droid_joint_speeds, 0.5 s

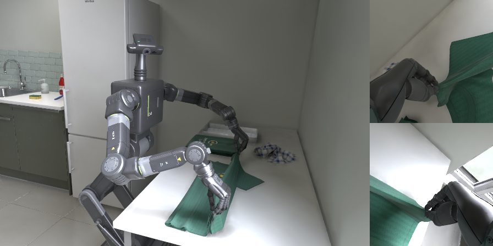R joints 29 46 -11 93 44 -82 10, 507 -405 908, -12 0 -99, 99 -1 -12, 0, tips 14 37 125, 22 50 126, 2 51 125, -12 47 122, -28 49 109. L joints 71 50 -80 104 50 -69 58, 508 214 909, -11 0 -99, -99 1 11, 0, tips 18 -40 124, 22 -54 126, 5 -47 126, -12 -47 121, -27 -49 110. Torso joints 330. Base. Camera 645 -1245 1450, -29 92 -26, 95 31 4

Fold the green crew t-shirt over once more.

[-0.05, 0.08, 0.06, 0.15, 0.07, -0.12, 0.06, 1.00, 0.000, 0.000, 0.000, 0.000, 0.000, 0.000, 0.000, 0.000, 0.000, 0.000, 0.000, 0.000, 0.000, 0.000, 0.000, 0.04, 0.07, 0.03, 0.15, 0.09, -0.12, 0.02, 1.00, 0.000, 0.000, 0.000, 0.000, 0.000, 0.000, 0.000, 0.000, 0.000, 0.000, 0.000, 0.000, 0.000, 0.000, 0.000, 0.000, 0.000, 0.000, 0.000]
